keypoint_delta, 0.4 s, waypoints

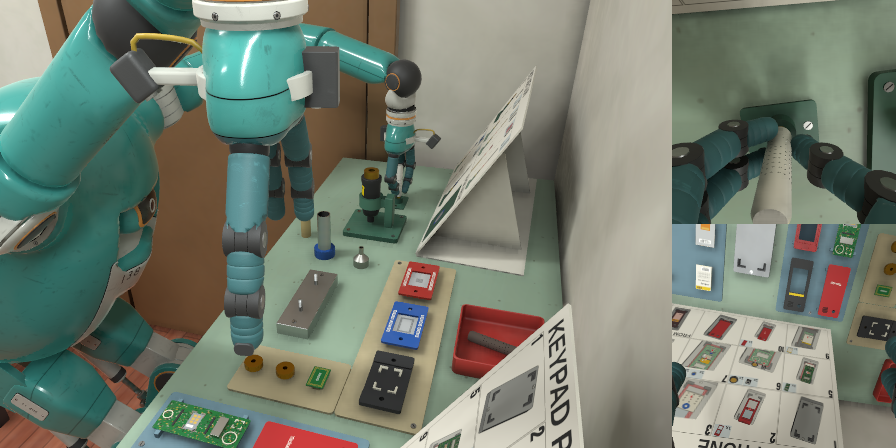R -45 195 308, 0 100 0, 9 0 100, 126, tips 0 -75 146, 12 74 147, -12 74 147. L 126 514 1068, 0 100 0, -47 0 -88, 7, tips 0 12 145, 12 -12 146, -12 -12 147. Base. Camera 552, -1 49 87, 100 1 0

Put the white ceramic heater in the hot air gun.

R501500501 L499460500505500507499500493t500487493i500511495m500512495 B500500500
